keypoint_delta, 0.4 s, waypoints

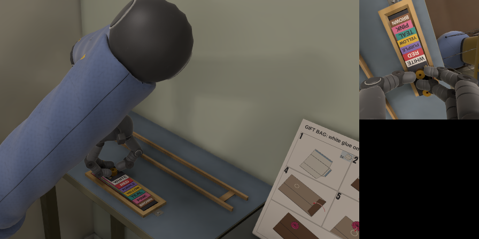R -147 740 1038, 1 100 -1, -93 0 -37, 8, tips 0 -18 158, 15 19 161, -15 4 157. Base. Camera 775, 2 48 87, 100 -4 0

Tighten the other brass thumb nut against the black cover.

R500500500516500506483501493t500493500i500504499m500517502 B500500500
